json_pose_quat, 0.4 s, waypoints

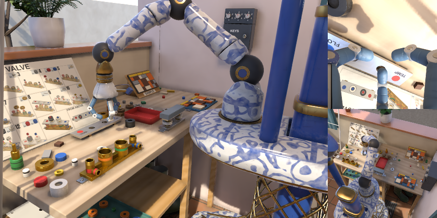R 512 223 838, 0 -1 -100, -1 100 -1, 32, tips 0 -24 133, 21 12 133, -21 12 133. Base. Camera -123 893 1193, 47 -82 -32, -86 -50 3
{"arm": {"position": [0.512, 0.223, 0.838], "rotation": [0.001, 0.006, -1.000, 0.006], "gripper": 0.032, "thumb": [0.000, -0.024, 0.133], "index": [0.021, 0.012, 0.133], "middle": [-0.021, 0.012, 0.133]}, "base": [0.000, 0.000, 0.000]}

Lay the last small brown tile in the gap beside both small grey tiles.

{"arm": {"position": [0.565, 0.362, 0.833], "rotation": [-0.006, 0.181, -0.983, 0.004], "middle": [-0.020, 0.012, 0.133]}}
